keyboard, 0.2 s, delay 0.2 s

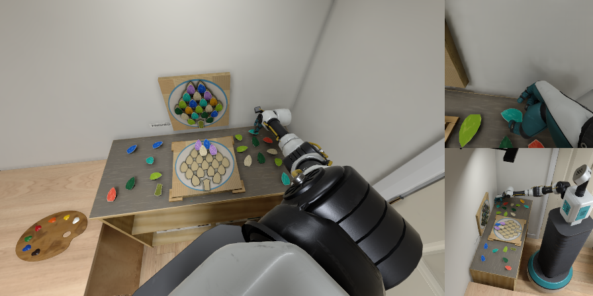R 180 703 689, -38 92 4, 16 2 99, 26, tips 15 19 124, 15 76 125, 6 44 74, -10 40 66, -21 39 60. Base. Head -40 52. Camera 746, 0 79 61, 100 0 0

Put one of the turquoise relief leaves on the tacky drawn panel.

> a1 r1 s1
